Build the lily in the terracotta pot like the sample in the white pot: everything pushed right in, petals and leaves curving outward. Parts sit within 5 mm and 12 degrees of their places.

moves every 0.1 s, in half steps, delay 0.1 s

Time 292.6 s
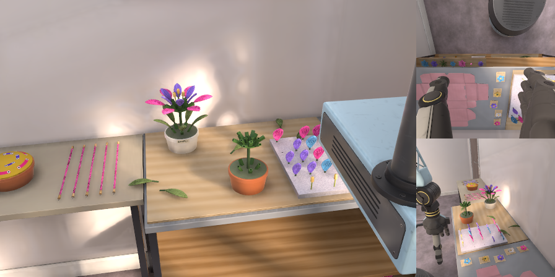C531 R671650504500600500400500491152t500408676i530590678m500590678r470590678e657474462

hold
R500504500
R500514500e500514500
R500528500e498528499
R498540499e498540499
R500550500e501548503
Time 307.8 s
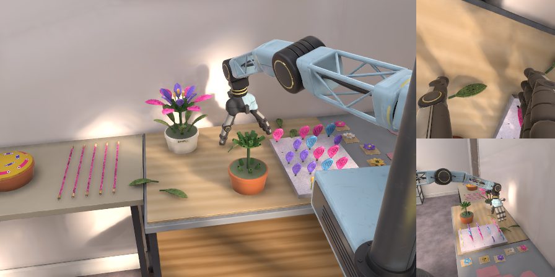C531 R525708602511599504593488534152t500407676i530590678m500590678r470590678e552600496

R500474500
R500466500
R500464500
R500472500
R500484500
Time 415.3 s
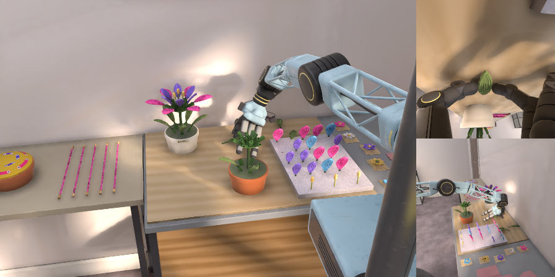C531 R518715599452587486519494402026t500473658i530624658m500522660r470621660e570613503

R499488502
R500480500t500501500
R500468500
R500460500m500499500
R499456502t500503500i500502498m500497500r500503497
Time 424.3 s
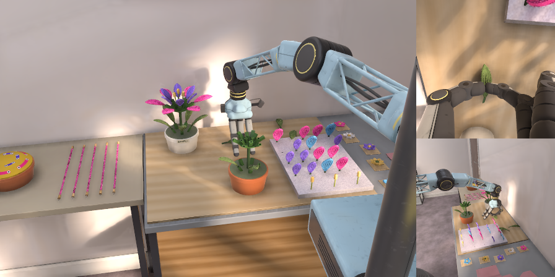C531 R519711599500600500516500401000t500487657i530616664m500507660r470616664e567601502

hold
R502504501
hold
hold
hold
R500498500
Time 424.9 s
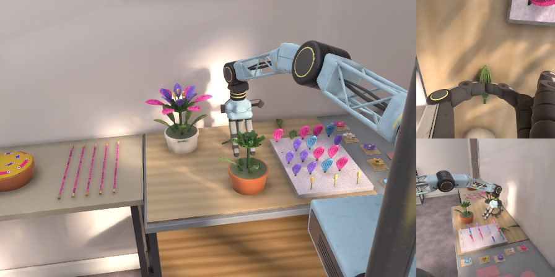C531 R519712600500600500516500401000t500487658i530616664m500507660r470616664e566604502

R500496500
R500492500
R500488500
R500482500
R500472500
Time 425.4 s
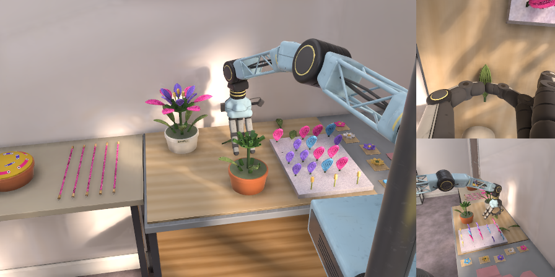C531 R519710600500600501516500401000t500487658i530616664m500507660r470616664e566602502

R500466500
R500468500
R500480500
R500490500
hold
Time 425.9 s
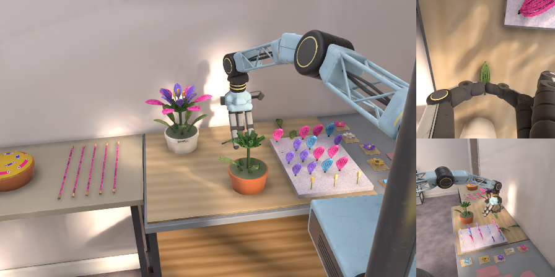C531 R519704600500600501516500401000t500487658i530616664m500507660r470616664e567597502

hold
hold
R514496504494498508500i500504497r500504496
R527492508490494513500t500498500i500505496m500503500r500505496
R533500510491496511500t500490501i500505496m500512500r500508493
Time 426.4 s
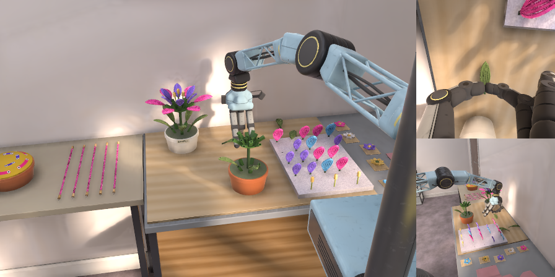C531 R519703600499600499516499401000t500487658i530617664m500507660r470616664e568597502

R520512504t500486500i500505495m500518499
Rt500487500i500504496m500516500r500505496
R502504501i500504496r500505496
hold
Rr500502498
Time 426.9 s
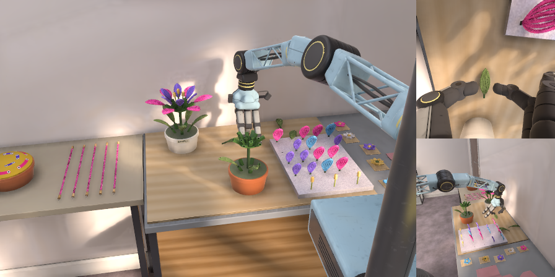C531 R524704601494600495518496402028t500473658i530620661m500525660r470623658e572601504

hold
Rr500502498
Ri500505496
hold
hold
R501508498i500501499
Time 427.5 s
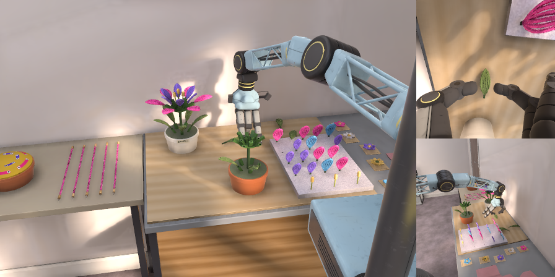C531 R524704601494600495518496402030t500472658i530625657m500526660r470623659e572601504

R501518498
R501528498
R498534499
R498534499
R498532499
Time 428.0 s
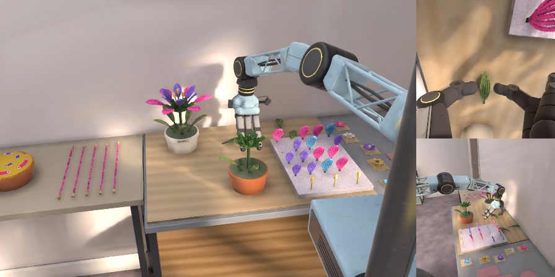C531 R523710601494600495518496402030t500472658i530625656m500526660r470623659e571606503

R500526500
R500516500
R501508498
hold
R502500501
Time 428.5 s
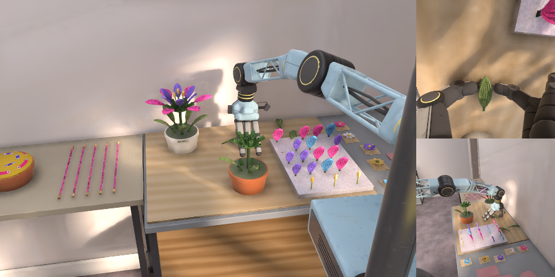C531 R523715601494600495518496402030t500472658i530625656m500526660r470623659e570611503

hold
hold
R500496500
hold
R500496500
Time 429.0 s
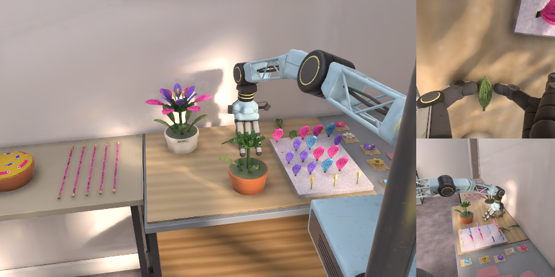C531 R523715601494600495518496402030t500472658i530625656m500526660r470623659e570611503

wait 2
Rt500504500m500496500r500502498
Rt500505500m500495500
Rt500505500m500495500
Rt500504500m500495500
Rt500503500m500495500
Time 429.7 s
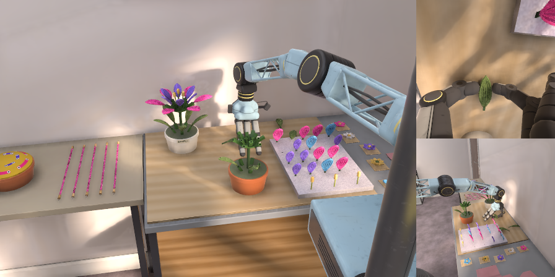C531 R523715601494600495518496402023t500476658i530625656m500522660r470622660e570610503

Rt500499500m500495500
Rt500499499i500497502m500498499r500502498
Ri500496504r500500499
Ri500494505r500499500
Rt500502499i500494505m500498499
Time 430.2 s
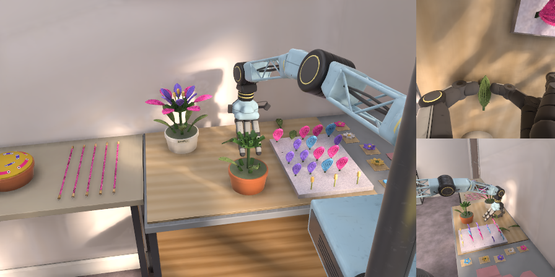C531 R523715601494600495518496402019t500476658i530622659m500518660r470619662e570610503

Ri500496503r500502499
Ri500496503
hold
R500498500
R501492498r500499501
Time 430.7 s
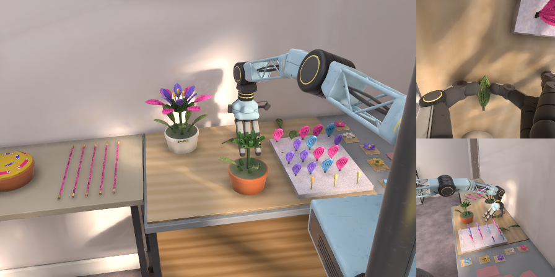C531 R523715601494600495518496402017t500477657i530616664m500517659r470619662e570610503

R501480498m500499500r500498502
R502468501r500498501
R501456503t500501500r500500499
R500452500m500499500
R498454499r500498501
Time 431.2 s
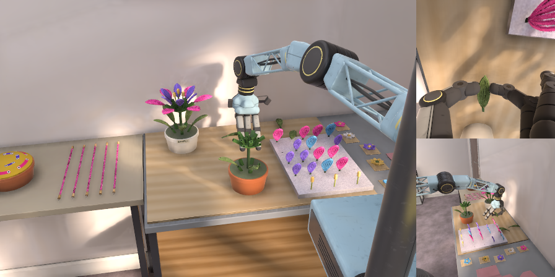C531 R524708601494600495518496402016t500477657i530616664m500517660r470617663e572605504

R498464499t500501500m500498500
R500478500t500501500
hold
Rt500502500
Rm500499500
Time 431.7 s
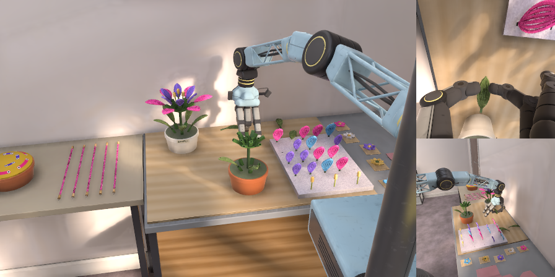C531 R523701601494600495518496402014t500478657i530616664m500515660r470615664e573598503

hold
R505488498m500498499
R515470496
R536452488
R561444477e572404501
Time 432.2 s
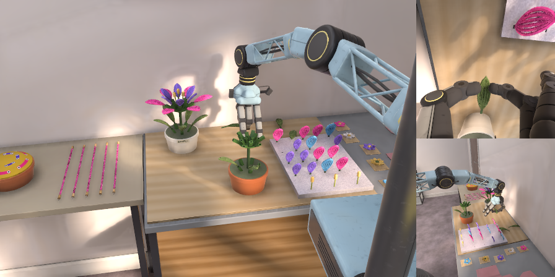C531 R524699601494600495518496402013t500479658i530616664m500516660r470615664e574595504

R575442463e589392496
R581446451e590388485
R580452439e580390477
R573460434502502495500e563392467
R566466431509504491500e559396461
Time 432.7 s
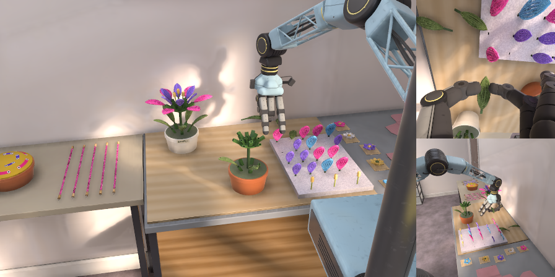C531 R545684589494600496518497402013t500479658i530616664m500515660r470615664e595566501

R558470427512504488500e563406458
R551472420515506485500e550408452
R545474417519508482500e512402444
R535476406518508479500e466396433
R531476396518510475500e434400427
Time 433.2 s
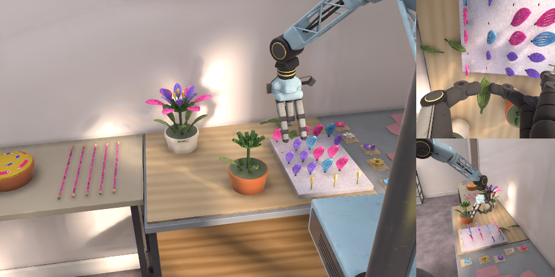C531 R559677569507599512513511401013t500479658i530616664m500515660r470615664e607540489

R522478387512514473500e416414428
R510482380505518469500e409436438
R490490380495520467500
R468500385483522464500
R453510403473522466500
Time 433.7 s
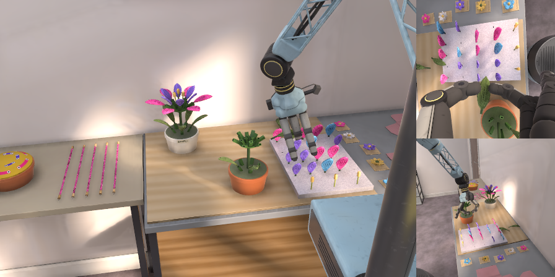C531 R562673539532593515503515401013t500479658i530616664m500515660r470615664e587520472

R443522431469520471500
R445528460472516479500
R458528481483510488500
R475522493
hold
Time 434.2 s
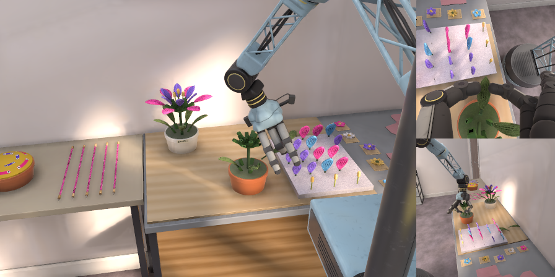C531 R551678525550586492490496401013t500479658i530616664m500515660r470615664e572531477

hold
hold
hold
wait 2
R499502502499500493500
R497504501502502486500
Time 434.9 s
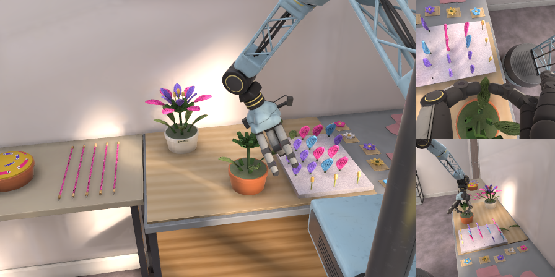C531 R550679525550586492490496401013t500479658i530616664m500515660r470615664e571533478

R495506502503502484500
R493504501501500487500
R500502500501500492500
R500502500
hold
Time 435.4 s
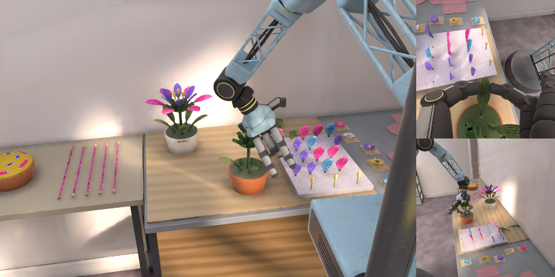C531 R550680525559581492489498401013t500479658i530616664m500515660r470615664e564537479

hold
hold
R500500500
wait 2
R498502499
R498506499
R496508500
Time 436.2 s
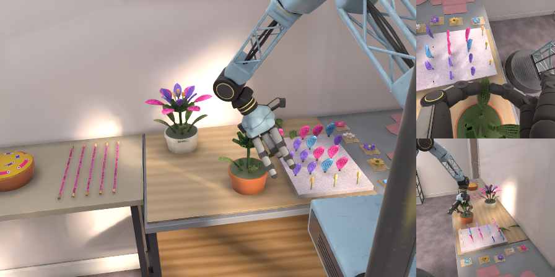C531 R549681525559581492489499401013t500479658i530616664m500515660r470615664e564537479

R495508502
R495506502
R496506500
R496506500
R496506500
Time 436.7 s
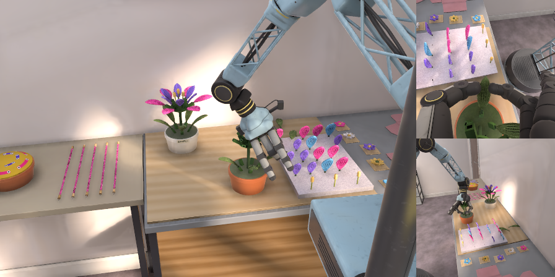C531 R548682525559581492489499401013t500479658i530616664m500515660r470615664e563539480

R496504500
R498502499
hold
hold
hold
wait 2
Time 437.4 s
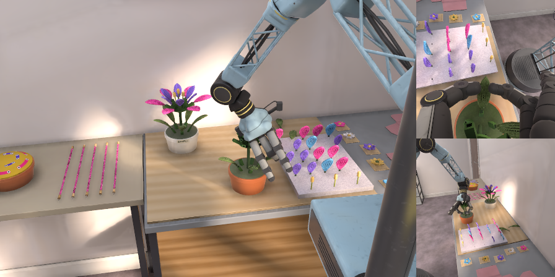C531 R547683526559581492489499401013t500479658i530616664m500515660r470615664e562540480

R500498500498500504500
R497496501499498506500
R495496502500498509500
R493496501501500512500
R493498501501500512500
R495498502501500512500
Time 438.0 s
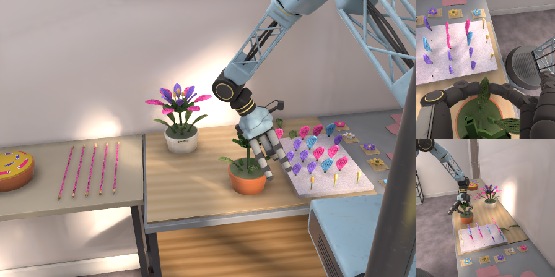C531 R546683526554584493490498401013t500479658i530616664m500515660r470615664e565538480

R493502501501500512500
R496504500502500510500
R497506501503500508500
R496506500501500507500
hold
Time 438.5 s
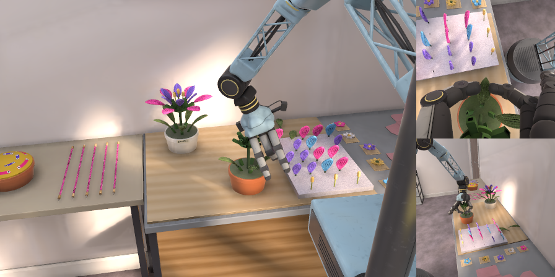C531 R545683526546588495490499400014t500479658i530616664m500516660r470615664e569535479

R497504501
R497502501
hold
hold
hold
hold
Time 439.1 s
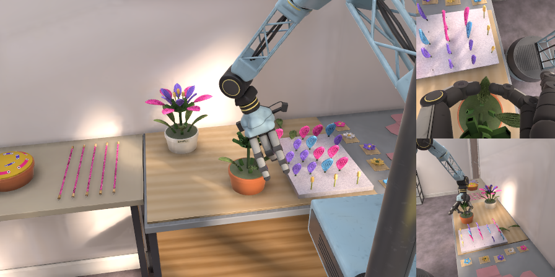C531 R544684526545589494490499400014t500478658i530616664m500516660r470615664e569535480

hold
Rm500499500
Rt500499500m500499500
Rm500501500
hold
Rt500499500m500502500
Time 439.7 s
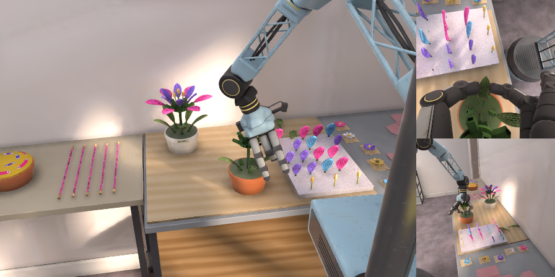C531 R544684526545589495490499400015t500478658i530616664m500516660r470615664e569535480

Rt500498500m500502500
Rt500495500i500501499m500506500r500501499
Rt500493500i500505496m500508500r500505496
Rt500495500i500507495r500507495
Ri500507495
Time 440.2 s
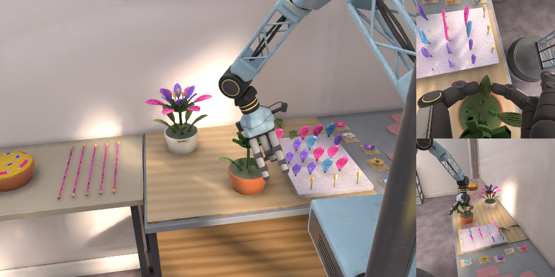C531 R544684526545589495490499400024t500474658i530617663m500522660r470616663e569535480

Ri500505496r500505496
hold
Rr500502498
Rt500501500i500501499
R500498500
R503494499
R505486498
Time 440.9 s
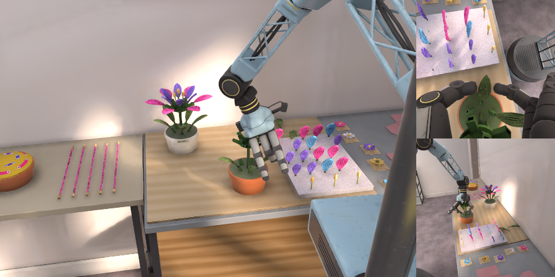C531 R544684526545589495490499400031t500472658i530624658m500526660r470624657e569535480

R510478498
R512474499i500502498
R512474499
R510478498
R505484498
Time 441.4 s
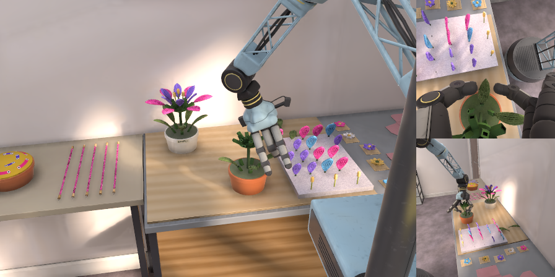C531 R546679526545589495490499400030t500472658i530623659m500526660r470624657e572531477

R503492499
hold
hold
R514486502497508503500
R530474507489518504500
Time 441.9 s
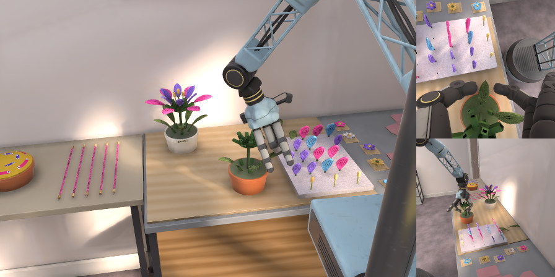C531 R547676526545589495490499400030t500472658i530623659m500526660r470624657e573529476

R556472522482534507500
R575480538474548508500
R589492557471558507500
R591500571472562503500
R585510586479560497500
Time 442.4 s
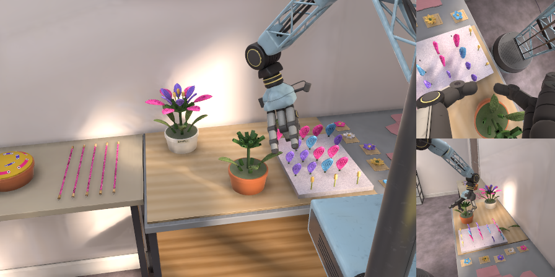C531 R559671530535589471464484408030t500472658i530623659m500526660r470624657e588534484

R578516596486558492500
R566522604494556489500
R556526610502556486500
R544528613511554485500
R532530615518552484500
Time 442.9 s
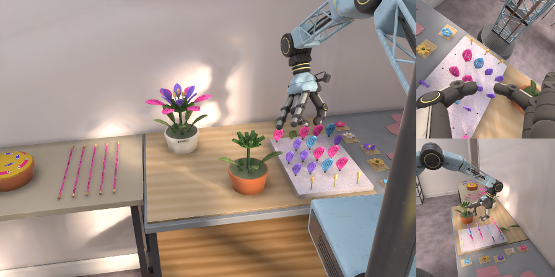C531 R579674557514583445419477446030t500472658i530623659m500526660r470624657e599560499

R520534614526550485500
R505538612532550486500
R494540607538548488500
R483542602543548491500
R476548594549548493500
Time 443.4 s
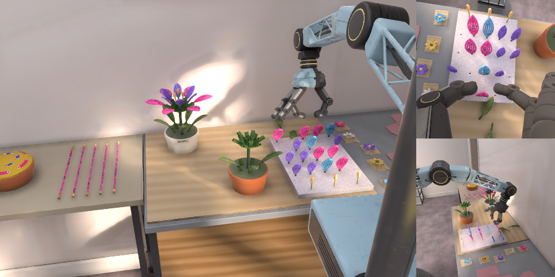C531 R583683586502592461401495485030t500472658i530623659m500526660r470624657e598581505

R468554582552546497500
R468556562544536500500
R472554544534524502500
R482548527521512503500
R490538513
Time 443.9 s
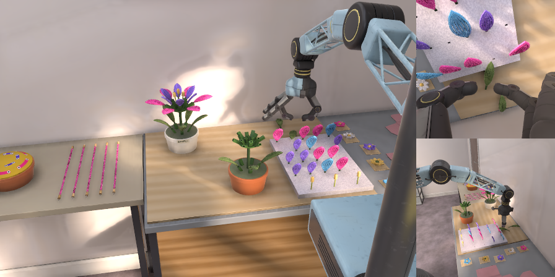C531 R576697606496600496402497519030t500472658i530623659m500526660r470624657e595580505

R496520505
hold
hold
R500500500
R500502500
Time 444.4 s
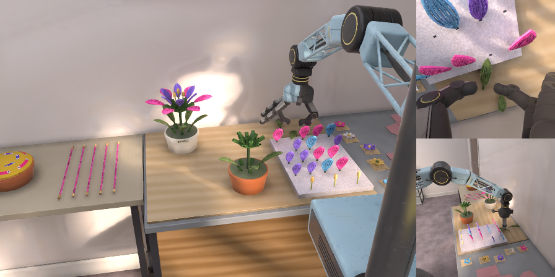C531 R575702607496600500402496521030t500472658i530623659m500526660r470624657e595582505

hold
hold
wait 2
R500508500
R501516498
R499526497
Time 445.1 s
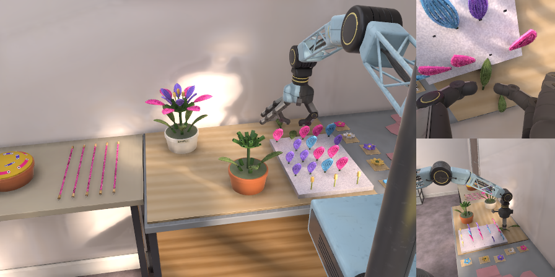C531 R575702607496600501402496521030t500472658i530623659m500526660r470624657e595582505

R499530497
R498534499
R500532500
R500524500
R500516500
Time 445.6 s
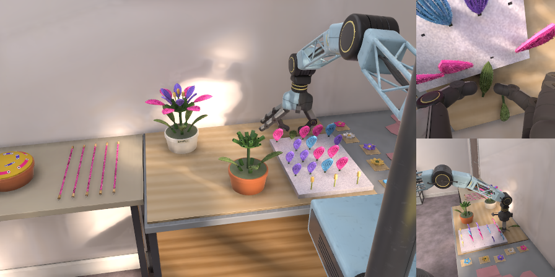C531 R574710607496600500402496521030t500472658i530623659m500526660r470624657e595588506

hold
hold
hold
hold
Rt500502500i500502498m500498500
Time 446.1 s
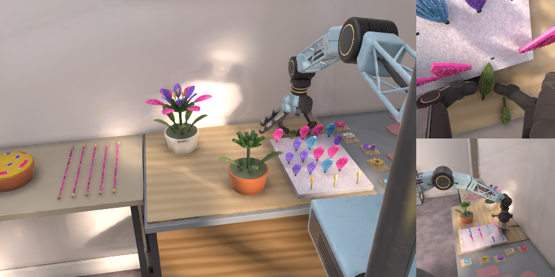C531 R574712607496600500402496521030t500472658i530623659m500526660r470624657e594589506

Rt500505500m500495500
Rm500495500
Rt500504500m500495500
Rt500503500m500495500
Rt500503500m500495500
Rt500499499i500502498m500498498r500499501
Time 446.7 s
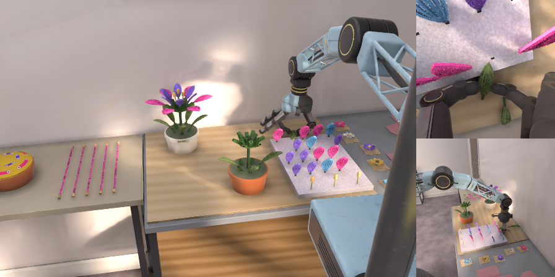C531 R574712607496600500402496521021t500476658i530622660m500520661r470624657e594589506

Ri500500499m500499498r500496504
Ri500499500r500495504
Rt500502500m500498500r500494505
Rt500502500i500502499
Rm500498500r500497503
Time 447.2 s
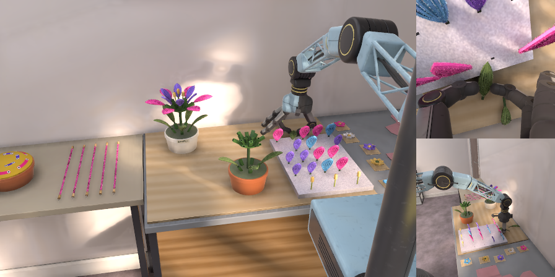C531 R574712607496600500402496521019t500476657i530616664m500519659r470619662e594589506

Rr500497502
Ri500501499m500498499
R500494500i500498501r500500499
R500486500r500500499
R500474500i500497502r500500501
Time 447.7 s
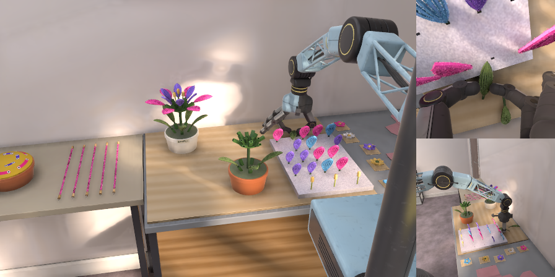C531 R574711607496600500402496521017t500477658i530618663m500518659r470616664e594589506

R500464500r500499501
R500456500
R500450500i500499501m500498500r500502498
R500458500
R500470500
